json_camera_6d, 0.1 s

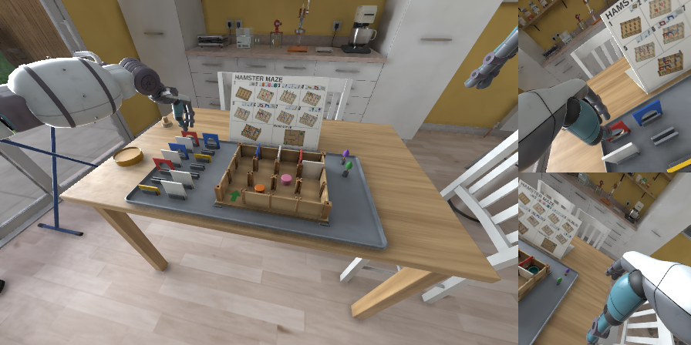R 449 -151 329, 0 74 67, 21 -66 73, 119, tips 21 -14 152, 30 130 154, 6 130 155. L -309 -203 772, 1 72 69, -21 68 -70, 14, tips 21 -41 153, 30 -75 155, 6 -75 155. Base. Head 12 42. Camera 476, 0 -74 -67
{"right": {"position": [0.449, -0.151, 0.329], "rotation": [-0.978, -0.139, 0.154, 0.208, -0.656, 0.725], "gripper": 0.119, "thumb": [0.021, -0.014, 0.152], "index": [0.030, 0.130, 0.154], "middle": [0.006, 0.130, 0.155]}, "left": {"position": [-0.309, -0.203, 0.772], "rotation": [0.979, 0.133, -0.157, -0.205, 0.682, -0.702], "gripper": 0.014, "thumb": [0.021, -0.041, 0.153], "index": [0.030, -0.075, 0.155], "middle": [0.006, -0.075, 0.155]}, "base": [0.000, 0.000, 0.000], "head": [0.209, 0.734]}

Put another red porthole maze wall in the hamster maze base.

{"right": {"position": [0.449, -0.150, 0.329], "rotation": [-0.978, -0.139, 0.154, 0.208, -0.656, 0.725], "gripper": 0.119, "thumb": [0.021, -0.014, 0.152], "index": [0.030, 0.130, 0.154], "middle": [0.006, 0.130, 0.155]}, "left": {"position": [-0.309, -0.203, 0.771], "rotation": [0.979, 0.133, -0.155, -0.204, 0.683, -0.701], "gripper": 0.014, "thumb": [0.021, -0.041, 0.153], "index": [0.030, -0.075, 0.155], "middle": [0.006, -0.076, 0.155]}, "base": [0.000, 0.000, 0.000], "head": [0.209, 0.734]}
